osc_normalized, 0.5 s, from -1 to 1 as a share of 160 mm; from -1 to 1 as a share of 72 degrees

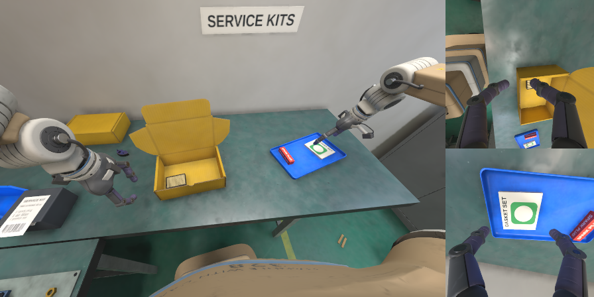R 443 -575 878, 25 6 -97, -20 98 0, 107, tips 0 -62 146, 0 61 147. L 354 179 945, 17 -14 -98, 98 1 17, 36, tips 0 26 146, 0 -26 146. Base. Head -14 48. Camera 101 -21 1333, 65 -16 -75, -24 -97 0

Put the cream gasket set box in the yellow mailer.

[-0.015, 0.020, -0.328, 0.001, 0.001, 0.007, -0.54, 0.000, 0.019, 0.000, 0.000, -0.015, -0.003, 0.000, 0.000, 0.000, 0.000, 0.000, 0.000, 0.43, 0.000, 0.000, 0.000, 0.000, 0.000, 0.000, 0.000, 0.000, 0.000, 0.000, 0.000]
